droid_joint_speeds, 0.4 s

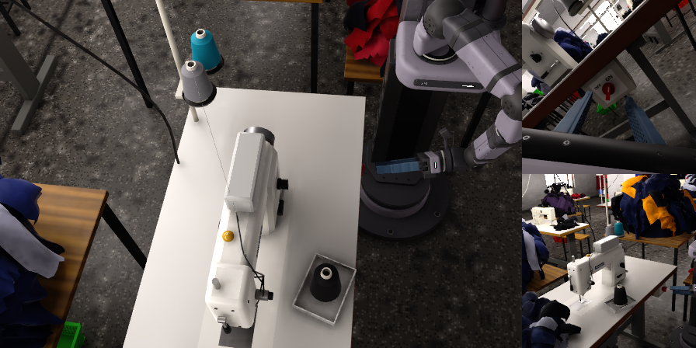R joints -36 88 107 114 -75 63, 307 -118 678, 15 -98 -15, -65 2 -76, 64. Torso joints 730. Camera 1148 -246 2012, -50 -15 -85, -15 99 -8

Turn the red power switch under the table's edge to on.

[-0.25, -0.04, -0.08, 0.27, -0.01, -0.13, 0.38, 0.000]
